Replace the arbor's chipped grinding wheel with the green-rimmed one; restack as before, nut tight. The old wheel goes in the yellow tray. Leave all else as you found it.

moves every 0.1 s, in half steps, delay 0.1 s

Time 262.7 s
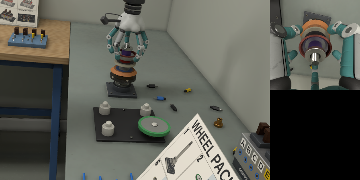C526 R508604533500600499554501584093t500445646i552483646m532544646r468544646l448483646e442483482

R500530498
R500520498
R498508498
hold
R500498496
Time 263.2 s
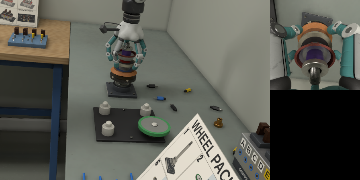C526 R508609534500600500554500584093t500445646i552483646m532544646r468544646l448483646e443485483

R500498496t500502500i498501500m499499500r501499500l502501500
Rt500505500i495502500m497496500r503496500l505502500
Rt500508500i492503500m495493500r505493500l508503500
Rt500510500i490503500m494491500r506491500l510503500
Rt500511500i489503500m493491500r507491500l511503500
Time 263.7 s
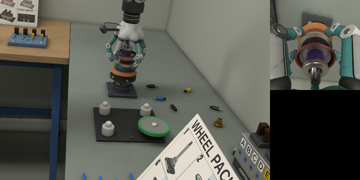C526 R508609533500600500554500584078t500453646i545486646m528538646r472538646l455485646e443485483

Rt500501500i497501500m498498500r502498500l503501500
Rt500511496i482506495m489485495r510486495l516505495
Rt500523491i468510486m481473486r519473487l530510487
Rt500528488i461512481m477467481r523468481l537512482
hold
